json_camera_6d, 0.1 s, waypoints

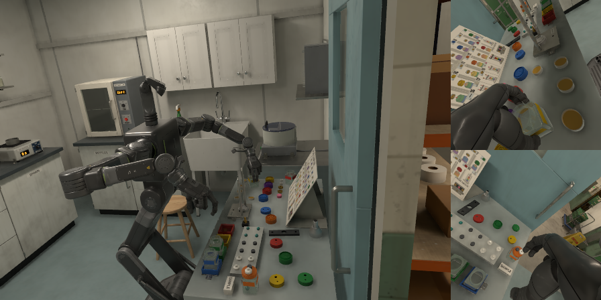R -85 221 1146, 10 94 32, 97 -3 -23, 68, tips 15 5 124, 24 88 125, 6 88 125, -10 40 66, -22 39 59. L 174 175 1964, 10 94 32, -24 -29 93, 58, tips 15 -9 125, 24 -83 126, 6 -81 126, -10 -40 66, -21 -39 60. Base. Camera 867, -10 -94 -32
{"right": {"position": [-0.085, 0.221, 1.146], "rotation": [0.206, -0.338, 0.918, 0.973, -0.029, -0.229], "gripper": 0.068, "thumb": [0.015, 0.005, 0.124], "index": [0.024, 0.088, 0.125], "middle": [0.006, 0.088, 0.125], "ring": [-0.010, 0.040, 0.066], "little": [-0.022, 0.039, 0.059]}, "left": {"position": [0.174, 0.175, 1.964], "rotation": [-0.965, 0.173, -0.199, -0.243, -0.287, 0.927], "gripper": 0.058, "thumb": [0.015, -0.009, 0.125], "index": [0.024, -0.083, 0.126], "middle": [0.006, -0.081, 0.126], "ring": [-0.010, -0.040, 0.066], "little": [-0.021, -0.039, 0.060]}, "base": [0.000, 0.000, 0.000]}

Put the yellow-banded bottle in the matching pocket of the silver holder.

{"right": {"position": [-0.085, 0.221, 1.146], "rotation": [0.206, -0.339, 0.918, 0.973, -0.030, -0.229], "gripper": 0.068, "thumb": [0.015, 0.005, 0.124], "index": [0.024, 0.089, 0.125], "middle": [0.006, 0.088, 0.125], "ring": [-0.010, 0.040, 0.065], "little": [-0.021, 0.039, 0.059]}, "left": {"position": [0.174, 0.174, 1.964], "rotation": [-0.964, 0.176, -0.200, -0.244, -0.283, 0.928], "gripper": 0.053, "thumb": [0.015, -0.011, 0.125], "index": [0.024, -0.079, 0.126], "middle": [0.006, -0.077, 0.126], "ring": [-0.010, -0.040, 0.066], "little": [-0.022, -0.040, 0.058]}, "base": [0.000, 0.000, 0.000]}
